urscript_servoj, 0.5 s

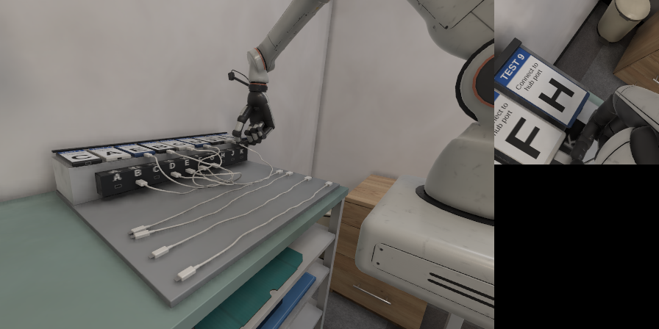R joints 17 36 85 -16 67 55, 676 -129 93, 5 62 -78, 0 -78 -62, 0, tips 22 55 155, 27 73 158, 9 63 91, -14 61 81, -31 59 74. Torso joints 507. Base. Camera 123 486 254, 62 -74 -27, -76 -65 5
servoj([0.3046, 0.6325, 1.4846, -0.2798, 1.1741, 0.9549])
rq_move(255)
set_thumb([0.022, 0.055, 0.155])
set_index([0.027, 0.073, 0.158])
set_middle([0.009, 0.063, 0.091])
set_ring([-0.014, 0.061, 0.081])
set_little([-0.031, 0.059, 0.074])
set_torso([0.507])
set_base([0.000, 0.000, 0.0000])

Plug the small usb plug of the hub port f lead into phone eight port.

servoj([0.3034, 0.6303, 1.4821, -0.2812, 1.1741, 0.9528])
set_thumb([0.024, 0.049, 0.155])
set_index([0.026, 0.084, 0.156])
set_middle([0.009, 0.061, 0.102])
set_ring([-0.014, 0.058, 0.088])
set_little([-0.031, 0.056, 0.083])
set_base([0.000, 0.000, 0.0002])
